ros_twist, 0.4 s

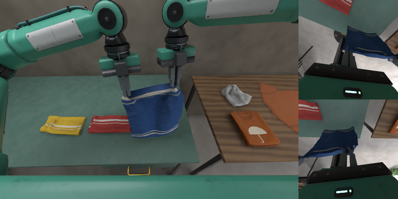R 456 -92 1209, -28 -8 -96, 25 -97 1, 9. L 411 76 1207, -28 -7 -96, 24 -97 0, 2. Base. Head 0 50. Camera 130 0 1505, 64 0 -77, 0 -100 0

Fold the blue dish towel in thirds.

right_twist: {linear: {x: -0.123, y: -0.045, z: -0.007}, angular: {x: 0.01, y: -0.03, z: -0.21}}
right_gripper: {position: 0.005}
left_twist: {linear: {x: -0.086, y: -0.039, z: -0.008}, angular: {x: 0.02, y: -0.03, z: -0.19}}
left_gripper: {position: 0.000}
cmd_vel: {linear: {x: 0.000, y: 0.000}, angular: {z: 0.000}}
head: {pan: 0.00, tilt: 0.00}
